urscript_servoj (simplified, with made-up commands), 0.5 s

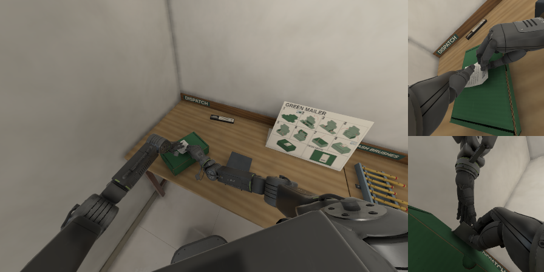R joints 26 24 -64 66 -115 -35 158, 583 -58 102, 75 40 -53, 49 22 85, 0, tips 13 35 104, 19 43 105, 5 43 105, -9 35 47, -18 35 43. L joints 42 11 -53 70 33 -63 11, 571 19 97, -13 8 -99, -84 52 15, 25, tips 47 -87 62, 23 -121 81, 4 -129 86, -15 -122 81, -34 -103 72. Torso joints 864. Base. Head -16 49. Camera 130 -23 731, 63 -18 -75, -28 -96 0
right: servoj([0.4508, 0.4174, -1.1129, 1.1603, -2.0157, -0.6073, 2.7610])
right: rq_move(255)
right: set_thumb([0.013, 0.035, 0.104])
right: set_index([0.019, 0.043, 0.105])
right: set_middle([0.005, 0.043, 0.105])
right: set_ring([-0.009, 0.035, 0.047])
right: set_little([-0.018, 0.035, 0.043])
left: servoj([0.7247, 0.1963, -0.9222, 1.2168, 0.5709, -1.0924, 0.2000])
left: rq_move(175)
left: set_thumb([0.047, -0.087, 0.062])
left: set_index([0.023, -0.121, 0.081])
left: set_middle([0.004, -0.129, 0.086])
left: set_ring([-0.015, -0.122, 0.081])
left: set_little([-0.034, -0.103, 0.072])
set_torso([0.864])
set_base([0.000, 0.000, 0.0000])
set_head([-0.2812, 0.8490])

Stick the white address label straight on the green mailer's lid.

right: servoj([0.4538, 0.4164, -1.1156, 1.1549, -2.0175, -0.6086, 2.7670])
right: set_thumb([0.015, 0.045, 0.100])
right: set_index([0.018, 0.036, 0.102])
right: set_middle([0.005, 0.036, 0.101])
right: set_ring([-0.009, 0.034, 0.048])
left: servoj([0.7091, 0.1531, -0.9337, 1.1023, 0.5519, -0.9969, 0.1739])
left: rq_move(176)
left: set_thumb([0.048, -0.087, 0.063])
left: set_index([0.023, -0.121, 0.082])
left: set_middle([0.004, -0.128, 0.086])
left: set_ring([-0.015, -0.123, 0.081])
left: set_little([-0.034, -0.103, 0.071])
set_base([0.000, 0.000, -0.0001])
set_head([-0.2837, 0.8490])
